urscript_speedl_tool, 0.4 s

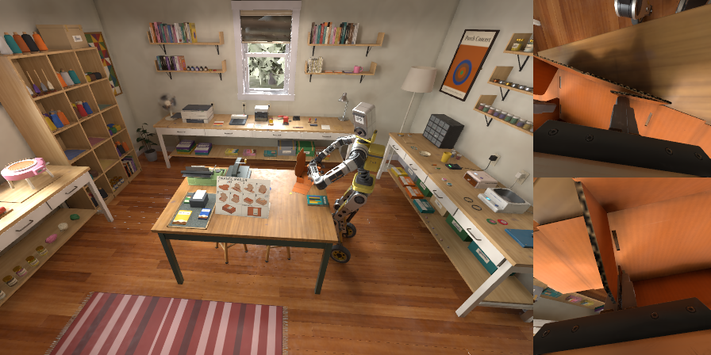R 435 1202 1904, -46 87 20, -39 0 -92, 2. L 433 1201 1712, 14 94 31, -40 34 -85, 0. Base. Camera 1234, 0 56 83, 100 0 0

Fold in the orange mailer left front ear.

speedl(in_tool([0.000, 0.000, 0.000, 0.00, 0.00, 0.00]), a=5) # right
rq_move(247) # right
speedl(in_tool([-0.056, 0.019, -0.058, 0.00, 0.00, 0.00]), a=5) # left
rq_move(255) # left
set_base([0.000, 0.000, 0.000])
